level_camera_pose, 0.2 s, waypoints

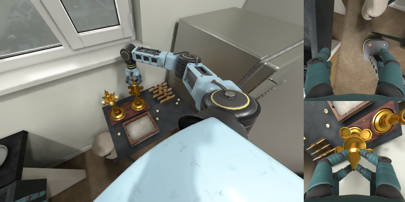R -118 505 507, 1 100 -1, -100 1 -4, 19, tips 18 -18 130, 19 17 130, -19 5 126, -19 -5 126. L -482 554 -131, 0 100 0, 73 0 68, 112, tips 19 66 131, 19 -66 131, -19 -66 131, -19 66 131. Base. Head -43 55. Camera 764, 0 82 57, 100 0 0
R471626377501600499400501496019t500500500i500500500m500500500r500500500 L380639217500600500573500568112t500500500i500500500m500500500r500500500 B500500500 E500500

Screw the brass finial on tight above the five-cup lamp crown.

R472626376500600498404501528004t501526487i500462476m500475483r500524483 E502501
